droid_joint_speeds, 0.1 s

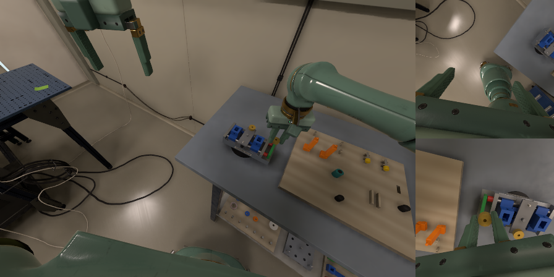R joints 87 34 -80 99 119 -116 -81, 506 -151 123, 1 0 -100, -5 100 0, 24. L joints 145 50 -112 104 162 -120 92, 444 259 358, 0 0 -100, 0 -100 0, 110. Torso joints 285. Base. Camera 162 15 514, 61 12 -78, 19 -98 0

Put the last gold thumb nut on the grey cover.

[-0.09, -0.47, 0.18, -0.17, -0.07, -0.26, -1.32, 0.99, 0.00, 0.00, 0.00, 0.00, 0.00, 0.00, 0.00, 0.00, 0.000, 0.000, 0.000, 0.00]
